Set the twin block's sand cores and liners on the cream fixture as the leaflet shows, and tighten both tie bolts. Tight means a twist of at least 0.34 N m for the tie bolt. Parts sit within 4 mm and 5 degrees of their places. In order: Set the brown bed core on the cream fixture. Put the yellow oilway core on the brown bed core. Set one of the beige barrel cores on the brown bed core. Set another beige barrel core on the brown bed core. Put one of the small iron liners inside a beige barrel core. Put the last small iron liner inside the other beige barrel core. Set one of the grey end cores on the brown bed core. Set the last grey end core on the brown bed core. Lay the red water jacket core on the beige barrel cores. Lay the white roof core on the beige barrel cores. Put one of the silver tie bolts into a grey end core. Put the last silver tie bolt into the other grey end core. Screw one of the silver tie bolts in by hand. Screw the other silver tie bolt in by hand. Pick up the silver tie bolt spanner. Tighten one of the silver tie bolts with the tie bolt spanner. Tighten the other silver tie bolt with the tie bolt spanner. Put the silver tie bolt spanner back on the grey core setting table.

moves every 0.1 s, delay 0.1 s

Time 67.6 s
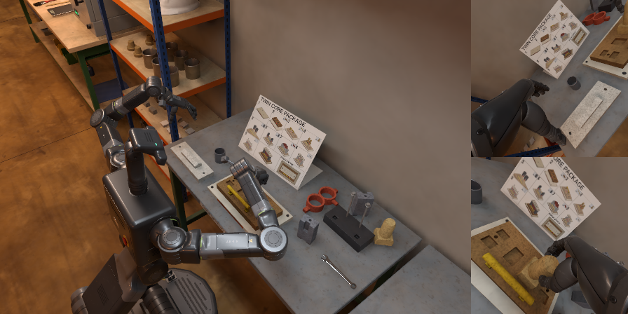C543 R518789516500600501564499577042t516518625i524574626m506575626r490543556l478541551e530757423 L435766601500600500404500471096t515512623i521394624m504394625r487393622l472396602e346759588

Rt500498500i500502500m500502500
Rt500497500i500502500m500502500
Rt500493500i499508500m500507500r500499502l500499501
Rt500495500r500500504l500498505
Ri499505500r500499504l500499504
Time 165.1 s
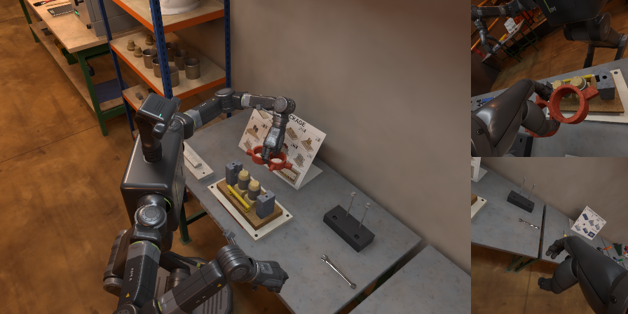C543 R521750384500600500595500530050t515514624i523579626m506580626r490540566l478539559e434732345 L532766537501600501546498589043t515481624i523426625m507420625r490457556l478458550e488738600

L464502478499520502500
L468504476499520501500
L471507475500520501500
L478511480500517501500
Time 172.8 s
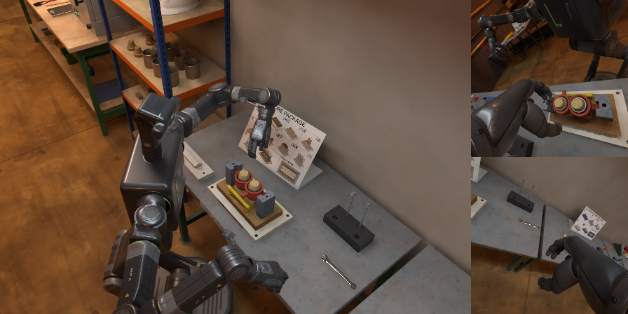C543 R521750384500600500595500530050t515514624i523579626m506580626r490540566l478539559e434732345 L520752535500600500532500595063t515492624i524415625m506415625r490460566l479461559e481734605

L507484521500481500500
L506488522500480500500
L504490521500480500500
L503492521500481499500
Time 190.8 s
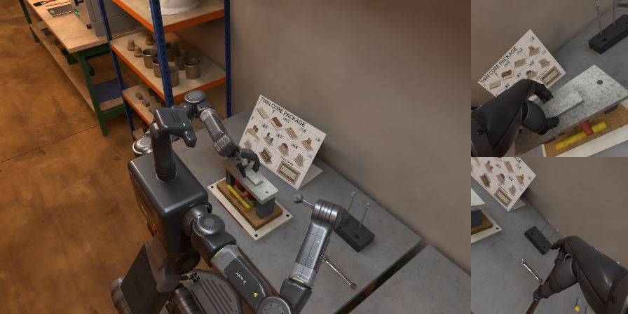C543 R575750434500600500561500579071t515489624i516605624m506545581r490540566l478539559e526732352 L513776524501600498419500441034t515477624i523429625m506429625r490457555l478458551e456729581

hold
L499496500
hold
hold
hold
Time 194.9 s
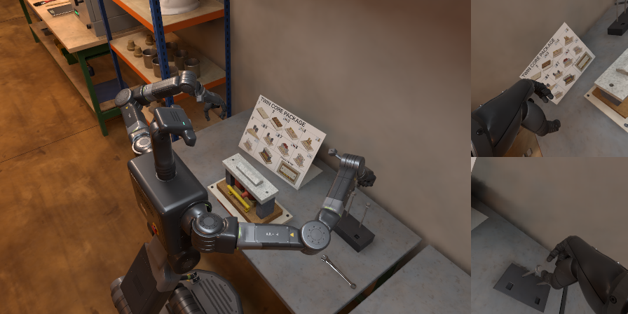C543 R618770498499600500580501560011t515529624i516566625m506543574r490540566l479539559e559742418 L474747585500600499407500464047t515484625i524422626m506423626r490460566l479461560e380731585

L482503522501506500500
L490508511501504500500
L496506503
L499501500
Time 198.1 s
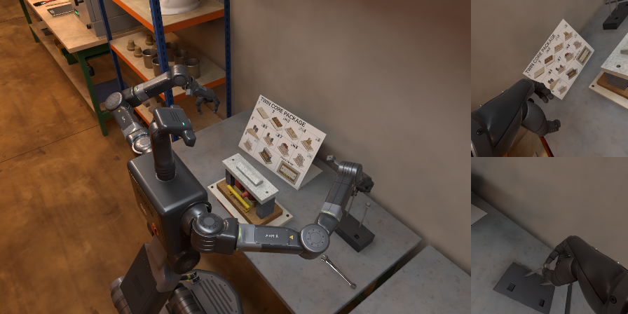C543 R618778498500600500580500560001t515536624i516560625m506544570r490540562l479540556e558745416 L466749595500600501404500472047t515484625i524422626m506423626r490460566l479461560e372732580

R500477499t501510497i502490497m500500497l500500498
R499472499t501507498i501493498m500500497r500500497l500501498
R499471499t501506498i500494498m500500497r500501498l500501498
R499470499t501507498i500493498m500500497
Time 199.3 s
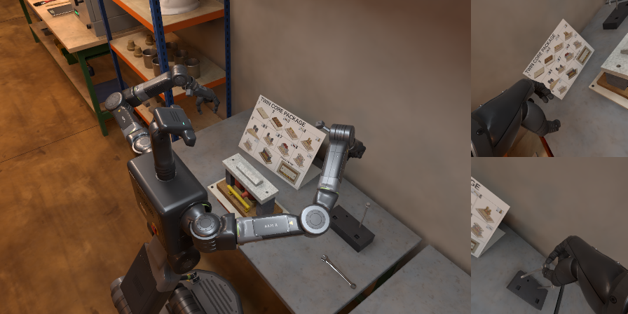C543 R600739507500600500572500569001t515536624i516559625m506545563r490543556l478542551e559727423 L466749595500600501404500472047t515484625i524422626m506423626r490460566l479461560e372732580

R456474520500490501500e497486514
R454478519500489501500e497489513 Le501502501
R452478520501488500500 L500498498500500500500
R451484519500488500500
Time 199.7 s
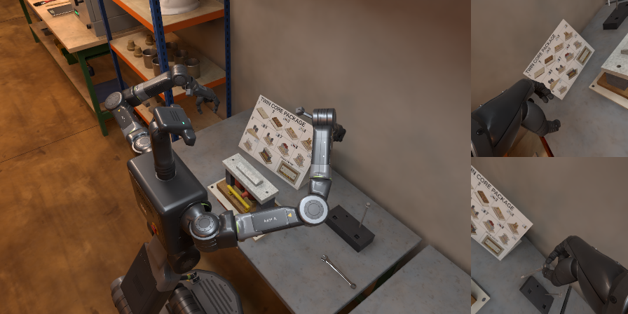C543 R582729516500600500561500579001t515536624i516559625m506545563r490543556l478542551e557722429 L466749595500600501404500472047t515484625i524422626m506423626r490460566l479461560e372732580

R450483520501487500500
R450485520501487501500
R450487520500487501500
R451488519500487501500
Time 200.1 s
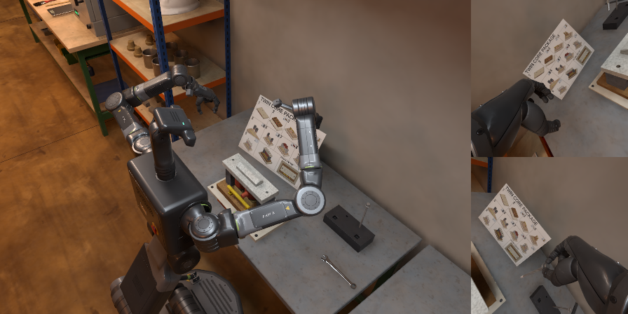C543 R561723525500600501545499589001t515536624i516559625m506545563r490543556l478542551e555719436 L466749595500600500404500472047t515484625i524422626m506423626r490460566l479461560e372733581

R450488520501487501500e491490522
R450487520501488500500
R450488521500488500500
R450489521500489501500
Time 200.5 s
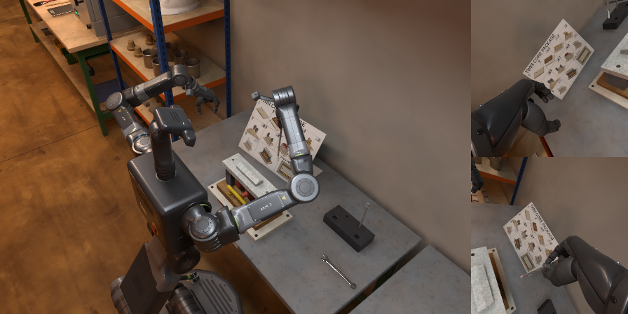C543 R540718533500600501528499596001t515536624i516559625m506545563r490543556l478542551e552715446 L466749595500600500404500472047t515484625i524422626m506423626r490460566l479461560e372733581

R449491520501489501500
R449494519501489501500
R448500516501488501500
R448506513501487500500
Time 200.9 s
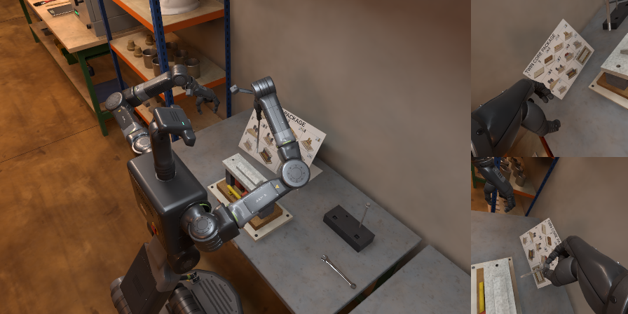C543 R518715542498600501512499599001t515536624i516559625m506545563r490543556l478542551e545712457 L466749595500600500404500472047t515484625i524422626m506423626r490460566l479461560e372733581

R451514510500487500500e489504518
R456521507500487501500
R465524503500489501500
R479524501501493501500
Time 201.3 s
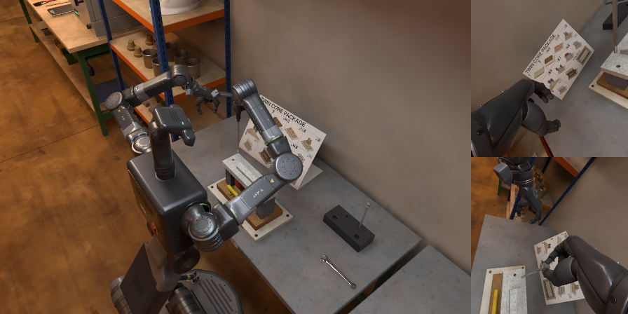C543 R499722547498600501494499600001t515536624i516559625m506545563r490543556l478542551e541713465 L466749595500600500404500472047t515484625i524422626m506423626r490460566l479461560e372732581

R490516500501497501500
R497508498500499500500
R500501498
hold
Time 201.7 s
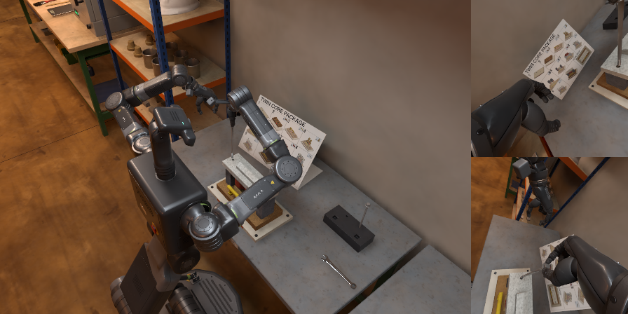C543 R495729547498600501489499599001t515536624i516559625m506545563r490543556l478542551e541718467 L466749595500600500404500472047t515484625i524422626m506423626r490460566l479461560e372732581

hold
hold
R502501499 L500499499
R503503500
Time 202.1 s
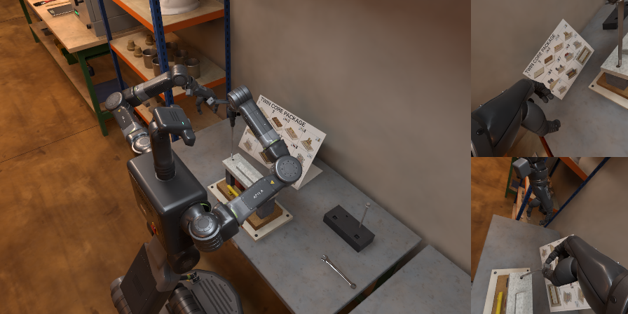C543 R495728547498600501489499599001t515536624i516559625m506545563r490543556l478542551e541718467 L466749595500600500404500472047t515484625i524422626m506423626r490460566l479461560e372732581

R503504500
R503504500
R502504499
R501505498t502511497
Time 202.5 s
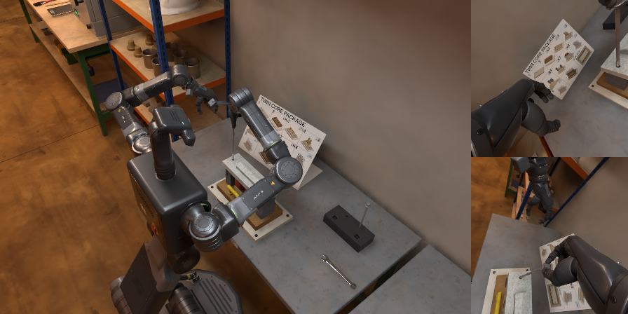C543 R496731548498600501489499599001t515536624i516559625m506545563r490543556l478542551e541720467 L466749595500600500404500472047t515484625i524422626m506423626r490460566l479461560e372732581

R500505498
R500505498
R500499499
hold
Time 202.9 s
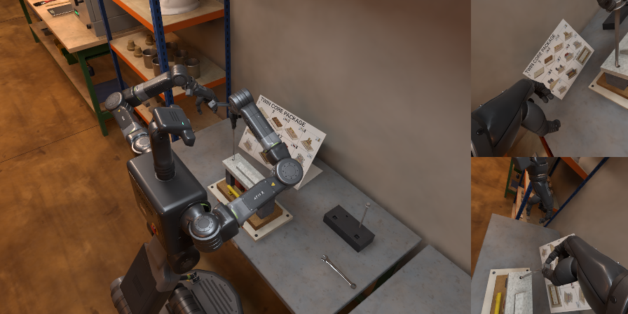C543 R496731547498600501489498599001t515536624i516559624m506545563r490543556l478542551e542721467 L466749595500600500404500472047t515484625i524422626m506423626r490460566l479461560e372732581

hold
hold
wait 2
R500494498
R499490499
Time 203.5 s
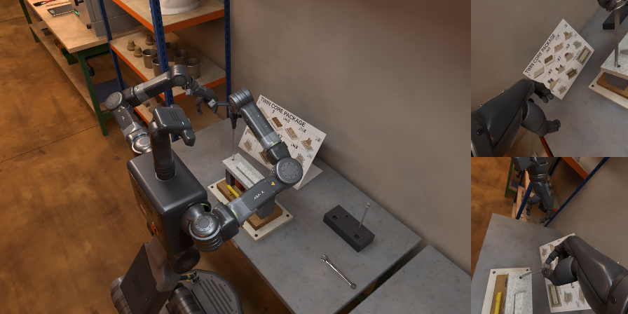C543 R496731548498600501489499599001t515536624i516559624m506545563r490543556l478542551e541721467 L466749595500600500404500472047t515484625i524422626m506423626r490460566l479461560e372732581

hold
R500496499
hold
hold
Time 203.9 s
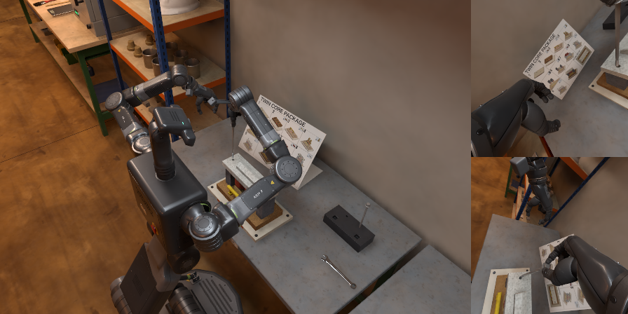C543 R496729548498600501489499599001t516536624i516559624m506545563r490543556l478542551e541719467 L466749595500600500404500472047t515484625i524422626m506423626r490460566l479461560e372732581

hold
hold
hold
R500501498
R500503496
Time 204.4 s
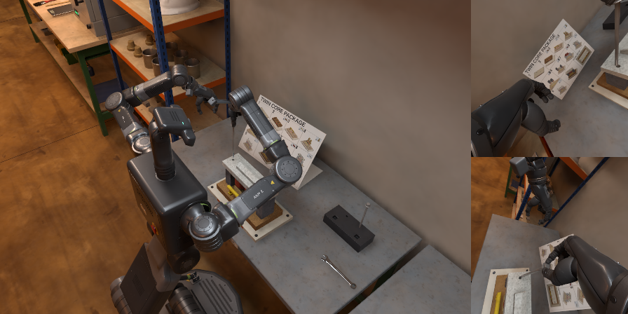C543 R496729548498600501489499599001t516536624i516559624m506545563r490543556l478542551e541719467 L466749595500600500404500472047t515484625i524422626m506423626r490460566l479461560e372732581

R500504495
R500504496
R500504497
R500505498
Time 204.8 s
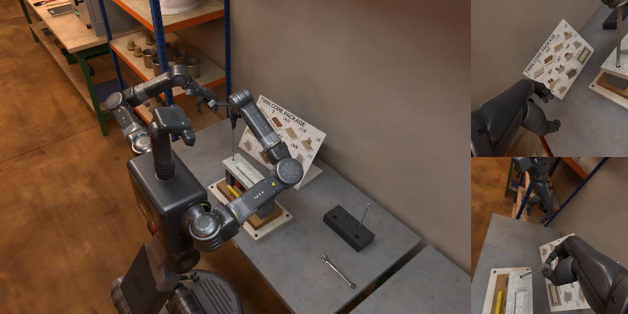C543 R496731547498600501489499599001t516536624i516559624m506545563r490543556l478542551e542720466 L466749595500600500404500472047t515484625i524422626m506423626r490460566l479461560e372732581

R500505499
R500504499
R500504498
R500505498
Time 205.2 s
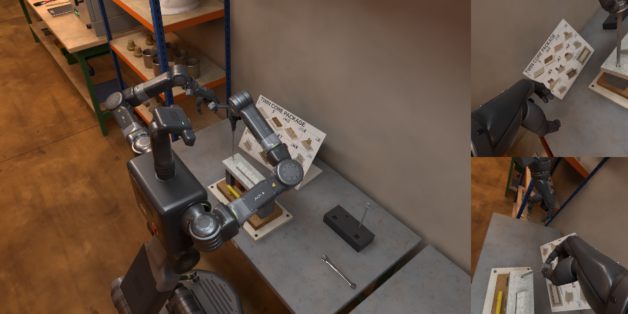C543 R496733547498600501489499599001t516536624i516559624m506545563r490543556l478542551e542722466 L466749595500600500404500472047t515484625i524422626m506423626r490460566l479461560e372732581

R500505498
R500505499
R500504499
R500504499
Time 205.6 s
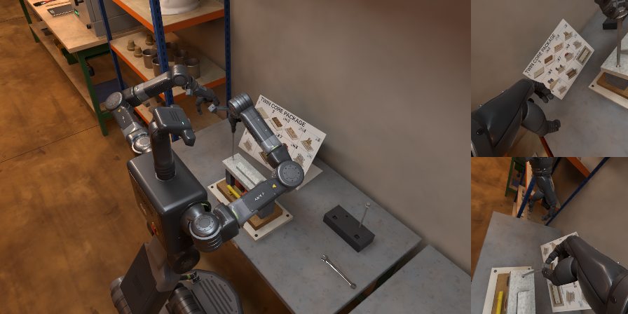C543 R495736547498600501489499599001t516536624i516559624m506545563r490543556l478542551e543723466 L466749595500600500404500472047t515484625i524422626m506423626r490460566l479461560e372732581

R500504498
R500505498
R501505499
R500504499
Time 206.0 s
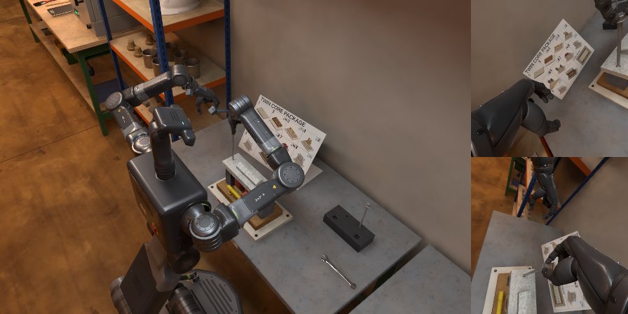C543 R495738547498600501489499599001t516536624i516559624m506545563r490543556l478542551e543725466 L466749595500600500404500472047t515484625i524422626m506423626r490460566l479461560e372732581

R500502499
hold
hold
hold
R500509498
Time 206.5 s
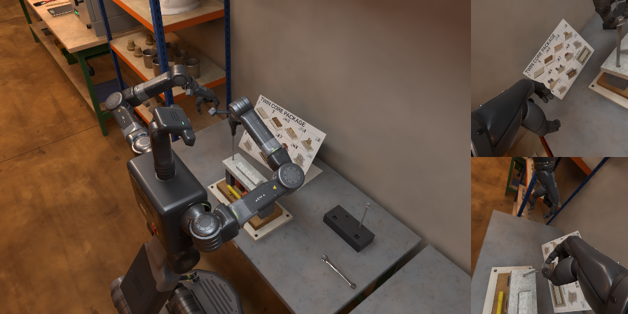C543 R495739547498600501489499599001t516536624i516559624m506545563r490543556l478542551e543726466 L466749595500600500404500472047t515484625i524422626m506423626r490460566l479461560e372732581

R500521498
R499530497500500499500
R499533498
R499534498
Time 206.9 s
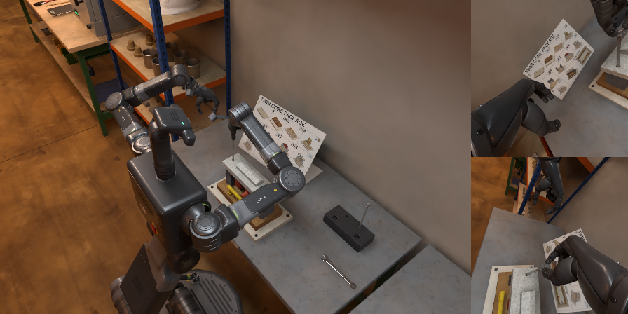C543 R495747547498600501489499599001t516536624i516559624m506545563r490543556l478542551e544731465 L466749595500600500404500472047t515484625i524422626m506423626r490460566l479461560e372732581

R500533498
R500530498
R500525498
R499515498
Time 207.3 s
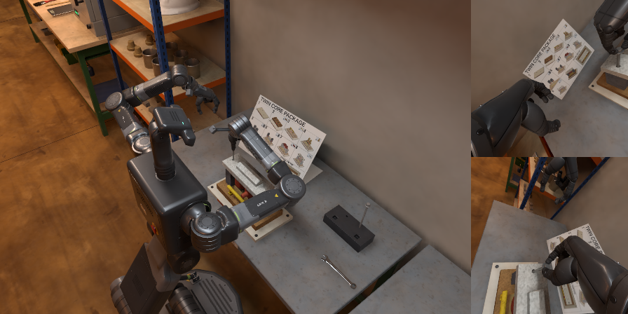C543 R495761546499600501489499599001t516536624i516559624m506545563r490543556l478542551e545739463 L466749595500600500404500472047t515484625i524422626m506423626r490460566l479461560e372732581

R500504499e500500500
Re500495501
hold
hold
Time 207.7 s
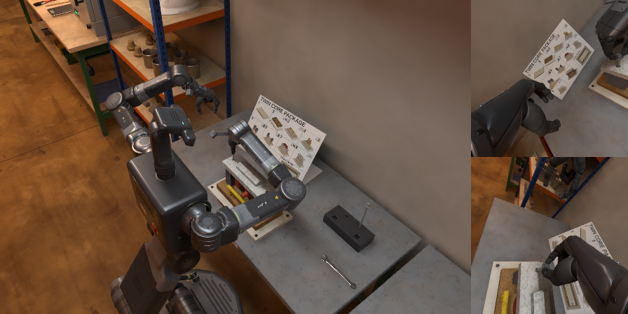C543 R495765546499600501489499599001t516536624i516559624m506545563r490543556l478542551e546741462 L466749595500600500404500472047t515484625i524422626m506423626r490460566l479461560e372732581

R500500498
R500502498
R500504499
R500505499
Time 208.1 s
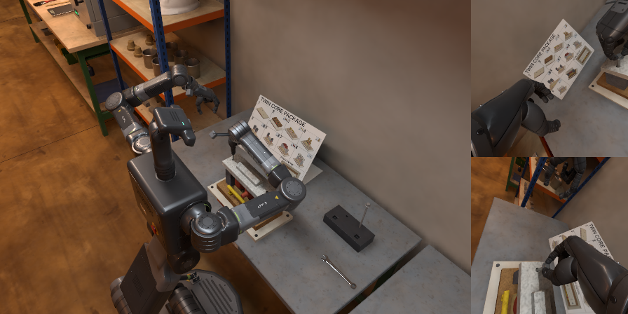C543 R495766546499600501489499599001t516536624i516559624m506545563r490543556l478542551e546741462 L466749595500600500404500472047t515484625i524422626m506423626r490460566l479461560e372733581

R500505499
R500505499
R500505499
R500505498
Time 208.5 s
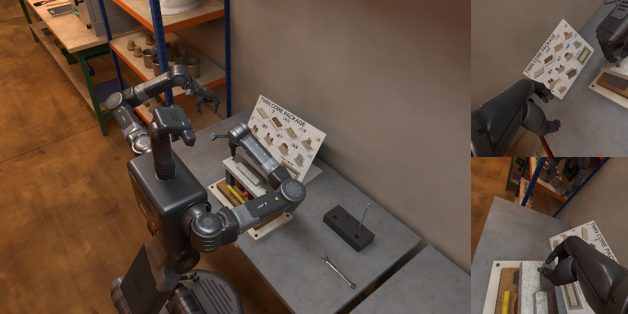C543 R495769546499600501489499599001t516536624i516559624m506545563r490543556l478542551e546743462 L466749595500600500404500472047t515484625i524422626m506423626r490460566l479461560e372733581

R500505498
R500504499501500500500
R500504499
R500505499
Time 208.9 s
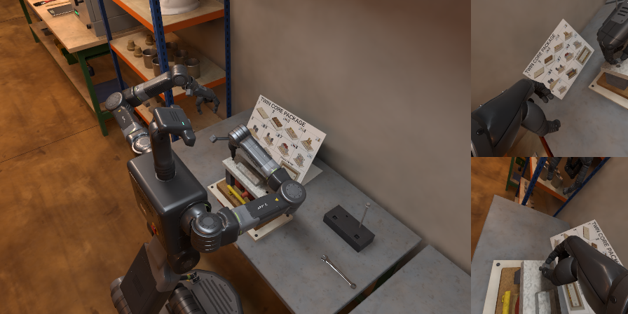C543 R495771546499600501489498599001t516536624i516559624m506545563r490543556l478542551e546744461 L466749595500600500404500472047t515484625i524422626m506423626r490460566l479461560e372733581

R500505499
R500505499
R500505498
R500505498
